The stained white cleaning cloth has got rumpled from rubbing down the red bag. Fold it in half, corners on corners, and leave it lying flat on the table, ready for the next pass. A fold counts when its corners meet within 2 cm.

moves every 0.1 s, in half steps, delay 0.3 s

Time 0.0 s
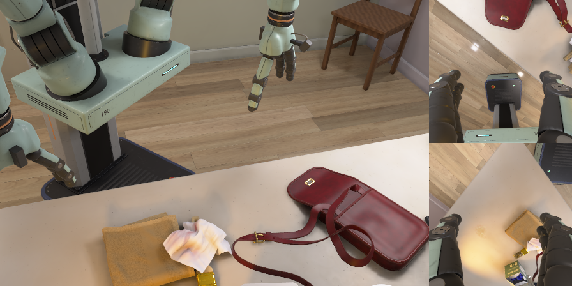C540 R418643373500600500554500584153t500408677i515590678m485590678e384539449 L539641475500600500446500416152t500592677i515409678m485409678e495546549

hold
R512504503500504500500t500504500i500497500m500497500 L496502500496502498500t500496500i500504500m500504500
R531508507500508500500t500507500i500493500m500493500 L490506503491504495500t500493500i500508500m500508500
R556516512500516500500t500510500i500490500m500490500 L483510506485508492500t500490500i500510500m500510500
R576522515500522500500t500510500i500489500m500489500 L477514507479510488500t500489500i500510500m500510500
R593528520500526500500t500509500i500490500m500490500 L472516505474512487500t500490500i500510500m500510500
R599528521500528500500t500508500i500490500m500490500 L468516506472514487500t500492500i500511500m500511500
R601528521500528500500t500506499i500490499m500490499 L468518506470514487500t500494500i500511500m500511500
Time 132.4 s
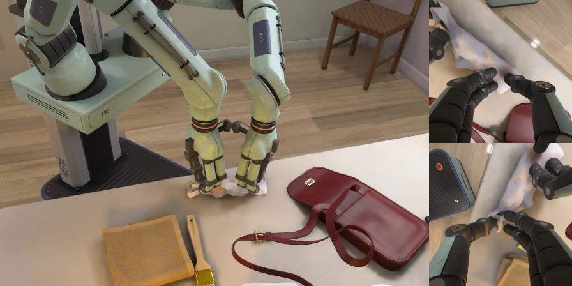C540 R497688437500600500560500420011t500483676i515515678m485517678e435556442 L531693442498600497555503583012t500518677i515484678m485484678e525601530

Rt500504500i500495500m500496500
Rt500505500i500495500m500496500
Ri500495500m500496500
Rt500505500i500495500m500496500 Lt500500501
Rm500496500
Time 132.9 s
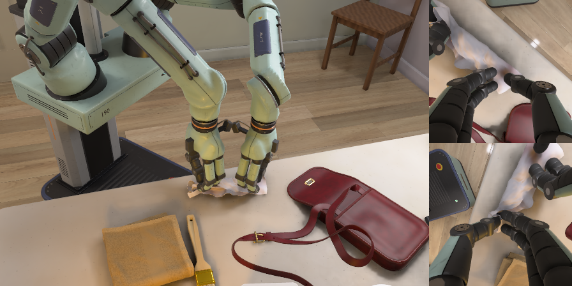C540 R497688437500600500560500420000t500490676i515508678m485511678e435556442 L531693442498600497555503583012t500518676i515484678m485484678e525601530

Rm500495500
Rt500506497i500494497m500498499
R500500500500502500500t500514493i500487494m500492496
R498500498500508500500t500521489i500481491m500486493
R495498494500514500500t500523487i500480490m500484492
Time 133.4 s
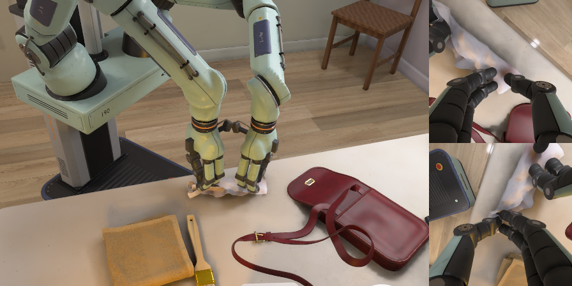C540 R497688437500600500560500420000t500492678i515507680m485506678e435556442 L531693442498600497555503583012t500518677i515484678m485484678e525601530

R493498491500522500500t500522488i500480490
R490500487500528500500m500486493 Lt500499500
R490500487500534500500
R488500485500536500500
R488500485498536500500
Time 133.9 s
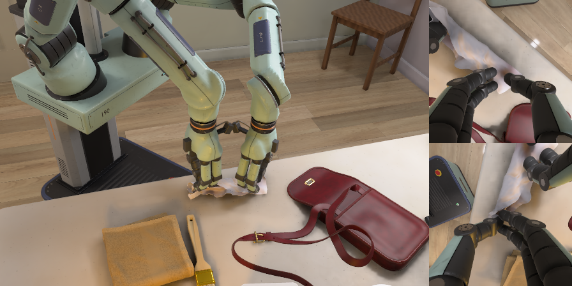C540 R496688436500600500549500413000t500495676i515506679m485504677e434555442 L531693442498600497555503583012t500518677i515484678m485484678e525601530

R486502487500538500500
R486502487500538500500 Lt500501499
R486502487500538500500
R487502489500538500500
R487504491500536500500
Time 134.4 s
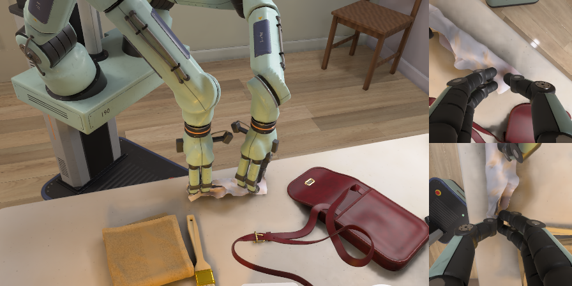C540 R493688433500600500522500402000t500495676i515506679m485504677e433554443 L531693442498600497555503583011t500517677i515484678m485484678e525601530

R489504491500528500500 Lt500500501
R493502495498520500500
R496500496498512500500
R498500500500504500500
hold
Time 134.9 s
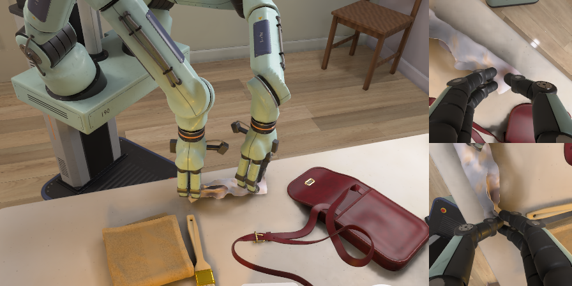C540 R490689430500600500490500400000t500495676i515506679m485504677e433553444 L531693442498600497555503583012t500518676i515484678m485484678e525601530

hold
hold
hold
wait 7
Rt500518490i500483491m500488494
Rt500506495i500494495m500498497
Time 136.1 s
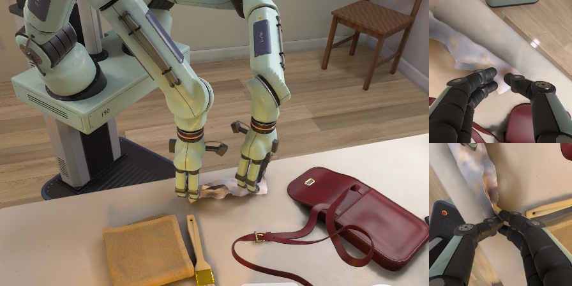C540 R490689429500600500485500401000t500495676i515506679m485504677e433553444 L531693442498600497555503583012t500518677i515484678m485484678e525601530

Rt500491499i500507498m500510500
Rt500486501i500513499m500513501
Rt500483502i500514500m500513502
hold
Rt500496501i500504501 Lt500500499
hold
Rt500502500i500499500
Ri500499500 Lt500500501
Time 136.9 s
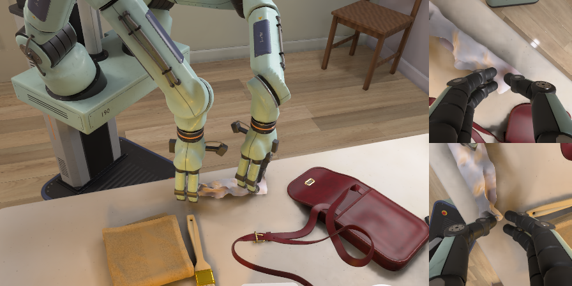C540 R490689429500600500485500401016t500479677i515518678m485517678e433553444 L531693442498600497555503583012t500518677i515484678m485484678e525601530

Lt500500501
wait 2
R502500500496490498500
R506498497490480499500
R507498495484470500500
R509498493480462500500
R509500493478454499500
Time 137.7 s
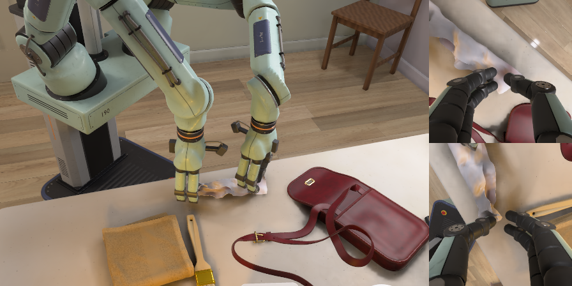C540 R490689429500600499488499401016t500480677i515519678m485519678e433552445 L531693442498600497555503583012t500518677i515484678m485484678e525601530

R507500493477452497500
R507502495479452494500e507486527
R507504495479452492500e507488527
R506506495481456492500e512488531
R504506496485462494500
